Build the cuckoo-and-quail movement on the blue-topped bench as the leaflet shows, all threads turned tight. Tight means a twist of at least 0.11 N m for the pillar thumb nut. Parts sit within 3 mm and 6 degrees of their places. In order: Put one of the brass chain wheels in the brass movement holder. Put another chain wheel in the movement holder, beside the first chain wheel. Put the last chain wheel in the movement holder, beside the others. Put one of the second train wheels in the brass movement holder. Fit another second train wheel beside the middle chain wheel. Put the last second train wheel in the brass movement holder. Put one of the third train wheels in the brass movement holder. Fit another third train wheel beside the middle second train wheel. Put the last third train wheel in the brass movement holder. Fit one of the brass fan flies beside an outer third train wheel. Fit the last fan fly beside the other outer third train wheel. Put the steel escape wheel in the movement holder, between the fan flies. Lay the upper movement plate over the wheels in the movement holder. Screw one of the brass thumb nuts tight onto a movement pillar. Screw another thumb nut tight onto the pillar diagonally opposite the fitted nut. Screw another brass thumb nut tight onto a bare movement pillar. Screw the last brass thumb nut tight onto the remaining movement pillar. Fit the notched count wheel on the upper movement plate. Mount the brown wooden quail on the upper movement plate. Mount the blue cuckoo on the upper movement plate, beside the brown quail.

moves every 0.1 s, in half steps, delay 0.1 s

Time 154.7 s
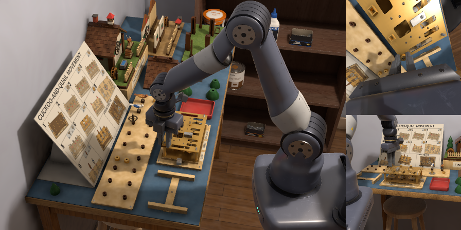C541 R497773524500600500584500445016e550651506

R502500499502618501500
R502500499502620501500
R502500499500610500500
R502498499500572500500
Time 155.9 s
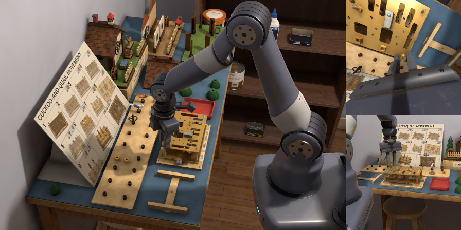C541 R497772524500600500556500417021e550651506

R502500499498380499500
R500500500500378500500
R500498500500380500500
R502498501498380499500
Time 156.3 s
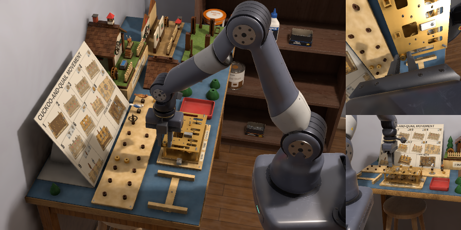C541 R497773524500600500598500481021e550651506

R502498501498378499500
R502500501500378500500
R500500500500380500500
R500500500500382500500
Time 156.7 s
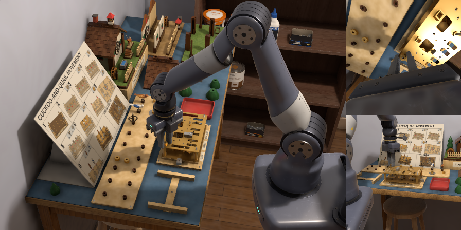C541 R497773524500600500568500573021e550651506

R502500501500380500500
R502498499500380500500
R502498501498382499500
R502500501499380498500
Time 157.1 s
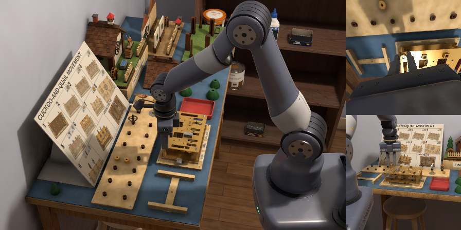C541 R497773524500600500496500600021e550651506

R500500500500380500500
R500498500500380500500
R502498501500380500500
R502500501500382500500
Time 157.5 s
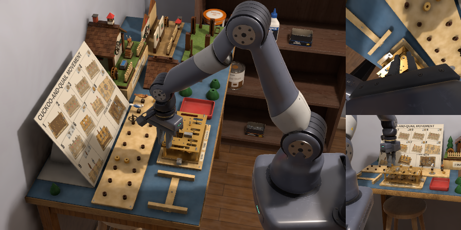C541 R497773524500600500413500550021e550651506

R500500500498380499500
R500498500498380499500
R502498501500380500500
R502500501500382500500
